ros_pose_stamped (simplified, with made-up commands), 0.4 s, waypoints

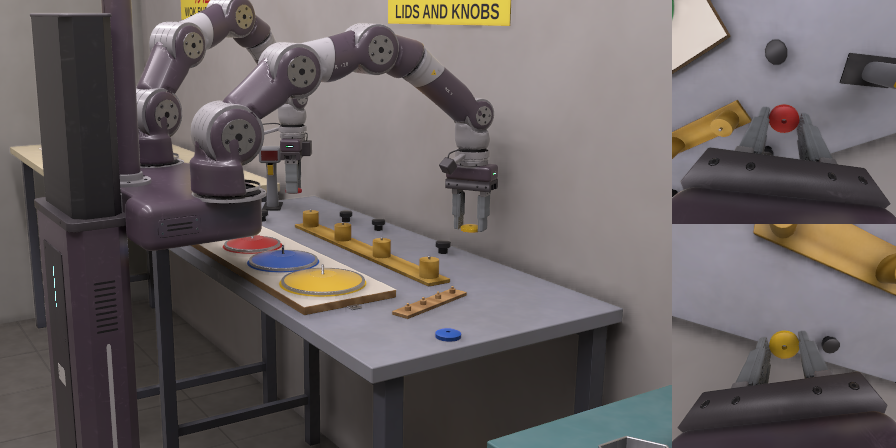R 581 -229 85, 0 -1 -100, -47 88 -1, 41. L 473 321 84, 0 0 -100, 61 79 0, 41. Base. Camera -573 -1579 512, 51 83 -24, 85 -53 -1
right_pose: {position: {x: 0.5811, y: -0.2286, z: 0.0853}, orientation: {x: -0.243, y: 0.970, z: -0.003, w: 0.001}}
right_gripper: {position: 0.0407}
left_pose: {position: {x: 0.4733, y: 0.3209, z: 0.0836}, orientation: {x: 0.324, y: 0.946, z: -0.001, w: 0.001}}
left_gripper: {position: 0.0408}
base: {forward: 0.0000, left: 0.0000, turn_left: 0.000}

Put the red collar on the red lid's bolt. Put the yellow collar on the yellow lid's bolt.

right_pose: {position: {x: 0.5791, y: -0.2284, z: 0.0867}, orientation: {x: -0.243, y: 0.970, z: -0.004, w: 0.001}}
right_gripper: {position: 0.0348}
left_pose: {position: {x: 0.4712, y: 0.3210, z: 0.0847}, orientation: {x: 0.324, y: 0.946, z: 0.000, w: 0.002}}
left_gripper: {position: 0.0348}
base: {forward: -0.0690, left: 0.0106, turn_left: 0.002}
